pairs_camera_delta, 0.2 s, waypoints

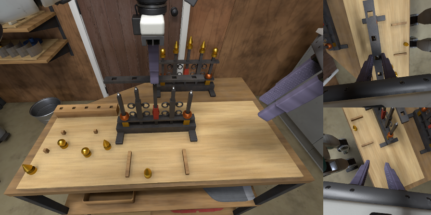R 238 -3 336, -30 54 78, 46 -64 62, 47. L -21 -94 445, -1 70 72, 4 72 -69, 26. Base. Head -3 46. Camera 531, 0 -70 -72

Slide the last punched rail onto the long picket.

R: position x=+0 y=+0 z=+0 | L: position x=-1 y=+7 z=+7 grip=-26 | base forward=+0 left=+0 turn_left=+0.0 | head pan=+0.2 tilt=+0.0
